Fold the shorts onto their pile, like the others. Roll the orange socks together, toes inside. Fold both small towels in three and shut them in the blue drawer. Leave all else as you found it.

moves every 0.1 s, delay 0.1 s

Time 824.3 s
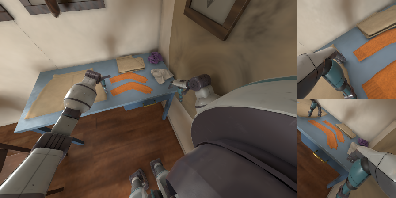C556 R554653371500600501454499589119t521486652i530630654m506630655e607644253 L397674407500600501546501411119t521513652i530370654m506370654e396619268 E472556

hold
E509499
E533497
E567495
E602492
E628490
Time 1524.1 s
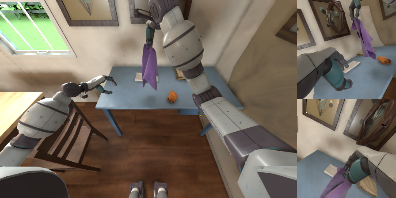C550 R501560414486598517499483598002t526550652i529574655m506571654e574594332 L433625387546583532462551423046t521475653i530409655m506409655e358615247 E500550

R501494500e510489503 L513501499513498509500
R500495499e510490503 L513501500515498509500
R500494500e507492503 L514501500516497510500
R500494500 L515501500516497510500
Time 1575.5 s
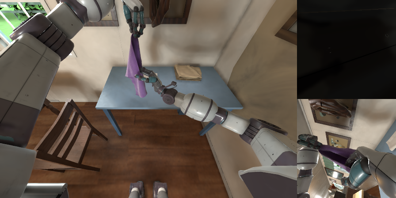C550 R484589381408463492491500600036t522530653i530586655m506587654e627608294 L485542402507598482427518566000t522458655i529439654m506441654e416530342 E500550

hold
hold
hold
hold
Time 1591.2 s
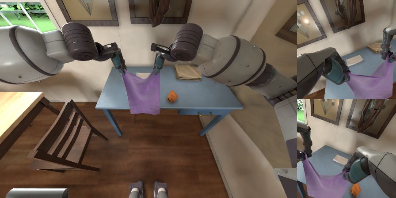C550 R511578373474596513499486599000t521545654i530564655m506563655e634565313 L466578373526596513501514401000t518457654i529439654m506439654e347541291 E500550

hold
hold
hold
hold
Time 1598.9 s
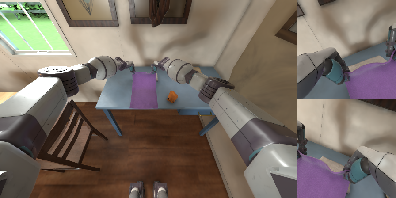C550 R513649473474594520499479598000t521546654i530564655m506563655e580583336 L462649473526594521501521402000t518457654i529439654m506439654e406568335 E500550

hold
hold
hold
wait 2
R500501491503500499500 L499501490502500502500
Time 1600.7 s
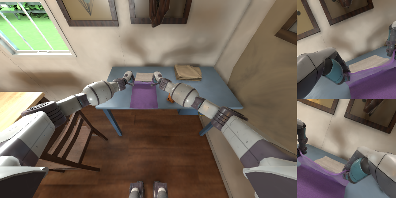C550 R514658449475583551499448585000t521546653i530564655m506563655e601611312 L462657448523583551501552415000t518457654i529439654m506439654e384598310 E500550

R499517479509500500500 L500518479509500500500
R500517480508500500500 L500518480508500500500
R499517480507500500500 L501518480508500499500
R500518481507500500500 L501517481507500499500
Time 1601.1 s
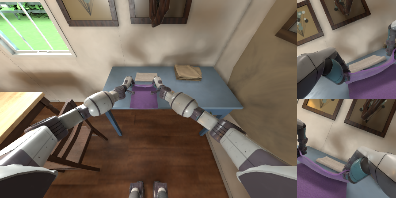C550 R514663442475577559499439579000t521546653i530564655m506563655e600623300 L462662441523577559501561421000t518457654i529439654m506439654e384612297 E500550

R500516483506500501500 L501518482506500500500e506525475
R499515484505500501500 L500515484505500500500e505520480
R499512485504500500500 L500513485504500500500e505518481
R499512485504500500500 L501513485503500500500
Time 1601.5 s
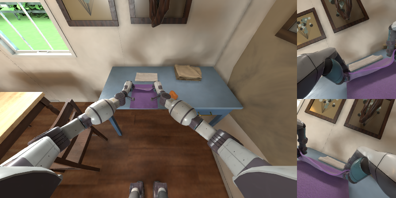C550 R514669434475571565499432574000t521546653i530564655m506563655e597632290 L462668434523571566501568426000t518456654i529439654m506439654e386621288 E500550

R501510487503501500500e496512483 L501511487503500500500
R500510488502501500500e497509486 L501509488
R500508490502500500500 L500509489502500500500
R500506493 L500506494
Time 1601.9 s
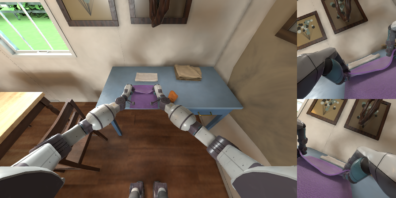C550 R514673429475569568499430571000t521546653i530564655m506563655e596637283 L463672429523569568501570429000t518456654i529439654m506439654e387627281 E500550

R500503497
hold
L500500500
hold
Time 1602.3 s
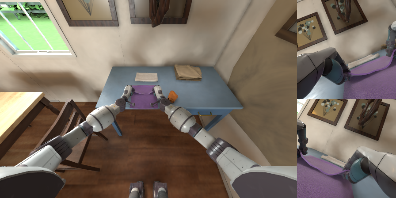C550 R514674428475569568499429571000t521546653i530564655m506563655e595639281 L463673428523569569501571429000t518456654i529439654m506439654e388629279 E500550

hold
hold
R499499500 L500499499
hold
hold
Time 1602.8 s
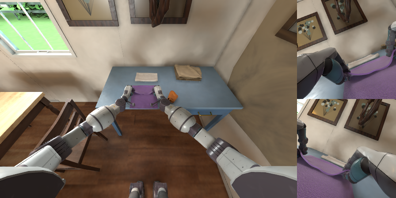C550 R514674428475569568499429571000t521546653i530564655m506563655e595639281 L463673427523569569501571429000t518456654i529439654m506439654e388629279 E500550

hold
R500500498 L500500499
R500500496 L500500497500501500500
R500500495 L499500496
R500500497t502519494 L499500497m500506497
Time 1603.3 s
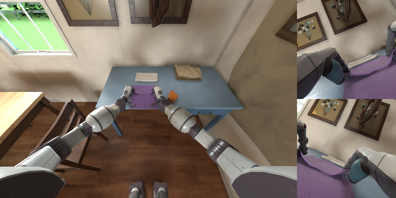C550 R514674427475569568499429571000t521546653i530564655m506563655e596639280 L463674427523569569500571429000t518456654i529439654m506439654e387629279 E500550

Rt502515495i500490496m500496497 Lt504482495i500506497m500503498
R501500500t501508498i500497498m500500498 L501499500t503488497i501500499m500499499
R500498501t501500500i500508501m500507499 L501498501t503496499i501495500m500493500
R500497502t500502500i500502499m500503499 L500497502t503493499i501492502m500496500
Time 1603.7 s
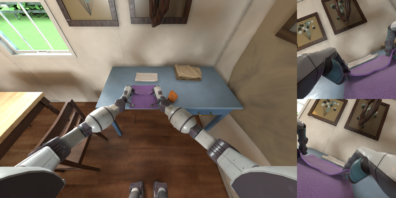C550 R514674426475569568499429571000t521547653i530566656m506565655e596639279 L463673426524569569500571429000t519457654i530438654m506437654e387629278 E500550

R500496503t501498500i500504498m500506499 L500496503t503496499i500488501m500493500
R500497503t500499500i500500499m500502500 L500496503t503496499i500495499m500498500
R500496503t500495500i500505499m500505500 L500496503t503501499i499494497m500495500
R500497502t500497500i500502500m500502500 L500497502t501501500i500501499m500499500
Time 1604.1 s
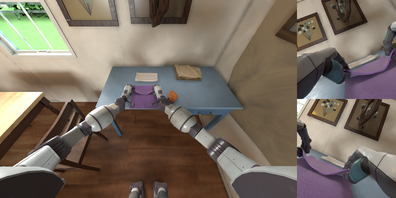C550 R514672428475569568499429571004t521546653i530570654m506570654e596638281 L463672427524569569500571429001t522451653i530428655m506431654e387628279 E500550

R500497500t500495500i500505500m500505500 L500497499499500500500t499506500i500499500m500496500
R500497496499500500500t500498500i500502501m500502501 L500497496i500500501
R501496492498500500500t500496500i500504501m500505501 L500496492498500500500t499508500i500496500m500494500
R501495488497501500500t500498500i500501500m500501500 L500497488498500500500t500502500i500499500m500499500
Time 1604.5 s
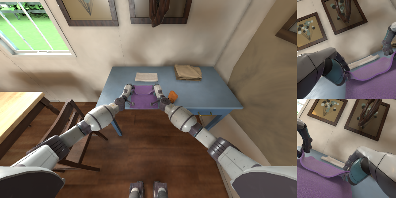C550 R514671427475569568499430571012t521542653i530575655m506575655e597638281 L463671426524569568500570429009t521456653i530427655m506427654e385627279 E500550

R500495484497500500500t500495500i500504500m500504500 L500495485497500500500t500504500i500496500m500496500e484490497
R499496482496500500500t500499500i500501500m500500499 L500496482496500500500t500502500i500498500m500498500e483488497
R501496480495500500500t500496500i500504500m500504500 L499495480495500500500t500505500i500495500m500495500e481486497
R500492479495500500500t501499500i500501500m500501500 L500494478495500500500t500502500i500498500m500499500e480485497
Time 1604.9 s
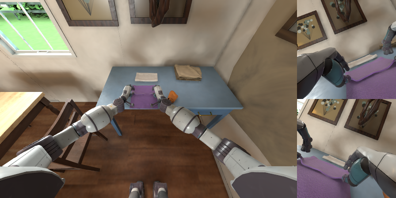C550 R514669420475572565500433575019t521538653i530577655m506577654e603636279 L463669420524572565500567426017t521461653i530423654m506423654e380624278 E500550

R500494473493500499500t500496500i500504500m500505500 L500494474493500500500t500504500i500496500m500496500
R500493470491500499500t500499500i500501500m500501500e525485500 L501492471491500500500t500502500i500498500m500498500
R500490468490500499500t500496500i500504500m500504500e526482501 L500489469490500500500t500505500i500495500m500495500
R501490466489500499500t500494500i500507500m500506500e525482501 L500492466489500501500t500507500i500493500m500493500
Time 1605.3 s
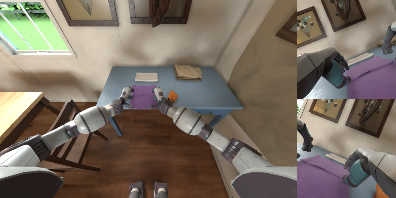C550 R514666409476578557499441581025t521535653i530580655m506581654e611632278 L463666409524578558501559419025t521464653i530419654m506419654e372617276 E500550

R500494463488500499500t500491500i500509500m500509500e522485499 L500495463487500501500t500509500i500491500m500491500
R500493463487500500500t500499500i499500500m500501500e520486500 L500493464487500501500t500501500i500499500m500499500
R500493464487500500500t500499500i500501500m500501500e518487500 L500494464487500500500t500502500i500499500m500499500
R500497464487500499500t500497500i500503500m500503500e515489499 L501498464487500500500t500503500i500498500m500498500
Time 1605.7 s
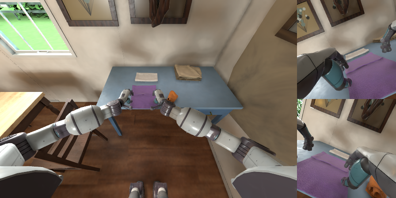C550 R514664394476586544500454589036t521530653i530586655m506587654e620626278 L463664394523587545501546411038t521471653i530413654m506413654e363608275 E500550

R499499465488500499500e512490499 L500499465488500501500t500504500
R500499466488500499500m500503500 L500499466488500501500
R500501465487500499500 L500501466487500501500
R500502464487500499500 L501502465487500501500
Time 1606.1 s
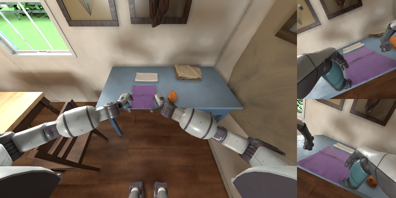C550 R514664381477592532499467594043t521526653i530590655m506590654e625622277 L463664381522592532501533406043t521474653i530410655m506410654e357601274 E500550

R499502464486500499500e508494500 L501501465487500500500e491486500
R499502464486500500500e507494501 L501502464486500500500
R499502465486500499500e506494501 L500502465486500500500
R499503464486500499500e505496499 L501502464486500501500
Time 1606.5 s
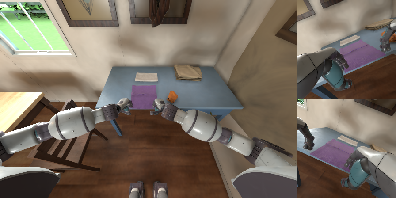C550 R514665364478597513499487599044t521526653i530590655m506590654e629620275 L463665363522597513501513401044t521474653i530410655m506410654e353596272 E500550

R499502463485500499500e503496500 L501503463485500501500
R499504464486500499500e503498499 L502504464486500501500
R499502477491500500500 L501501478491500500500
L500500492
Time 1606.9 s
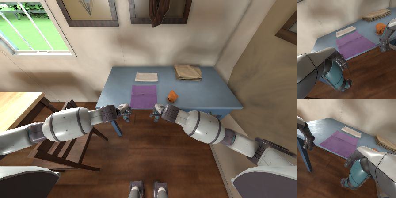C550 R514667349479598495499505600044t521526653i530590655m506590654e630619275 L464667348521598495501495400044t521474653i530410655m506410654e351593272 E500550

R500500500498500500500 L500500500498500500500
hold
R500500501
hold
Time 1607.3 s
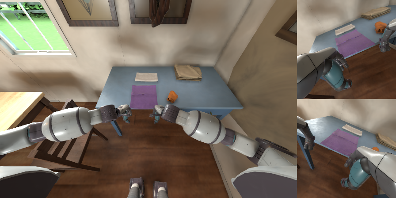C550 R514667347479598493499507600044t521526653i530590655m506590654e630619275 L464667347521598493501493400044t521474653i530410655m506410654e351592272 E500550

B504500500
B515500500
B531500500
B547501500
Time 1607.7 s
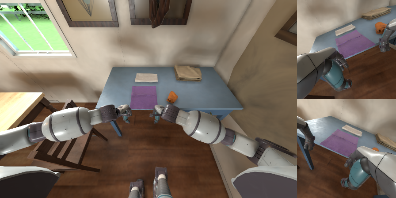C549 R514666349479598493499507600044t521526653i530590655m506590654e630619276 L464666348521598494501493400044t521474653i530410655m506410654e351593273 E500550

B557501499
B561501499
B557500499
B547500500
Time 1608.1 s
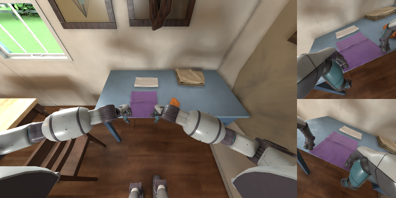C550 R514667347479598492499508600044t521526653i530590655m506590654e631619270 L464667347521598493501492400044t521474653i530410655m506410654e351592267 E500550

B532500500
L500498496 B515500500
hold
hold
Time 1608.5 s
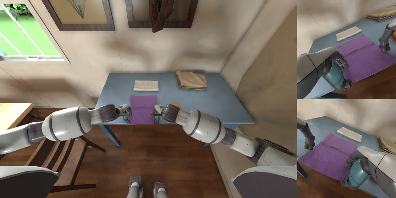C550 R514667347479597492499508600044t521526653i530590655m506590654e630619273 L464667347521597492501492400044t521474653i530410655m506410654e351592270 E500550

hold
hold
hold
hold
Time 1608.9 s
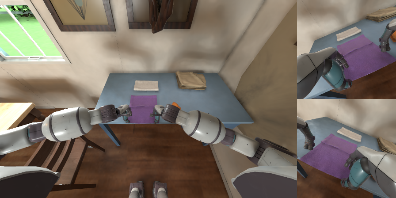C549 R514666348479598493499507600044t521526653i530590655m506590654e630619275 L464667348521598493501493400044t521474653i530410655m506410654e351592272 E500550

hold
hold
hold
hold
